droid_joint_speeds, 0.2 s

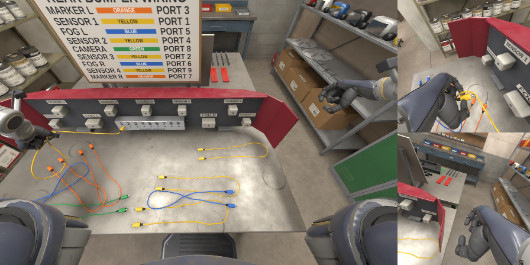R joints 76 71 -45 84 79 -90 13, 487 -438 1100, 6 37 -93, 99 -16 0, 14, tips 17 26 106, 17 68 107, 6 43 74, -10 41 65, -21 40 59. L joints 88 103 -111 85 -104 54 -70, 443 594 967, 38 -18 -91, 7 -97 22, 2, tips 16 -34 106, 19 -57 108, 6 -45 62, -10 -43 56, -22 -42 51. Torso joints 580. Base. Head 0 52. Camera 108 0 1434, 61 0 -79, 0 -100 0

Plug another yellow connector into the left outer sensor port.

[0.00, 0.01, 0.00, -0.01, 0.00, 0.00, 0.00, 0.84, 0.000, 0.000, 0.000, 0.000, 0.000, 0.000, 0.000, 0.000, 0.000, 0.000, 0.000, 0.000, 0.000, 0.000, 0.000, -0.19, -0.22, 0.22, -1.00, 0.57, 0.04, -1.14, 1.00, 0.000, 0.000, 0.000, 0.000, 0.000, 0.000, 0.000, 0.000, 0.000, 0.000, 0.000, 0.000, 0.000, 0.000, 0.000, -0.003, 0.000, 0.000, 0.00, 0.00, 0.00]
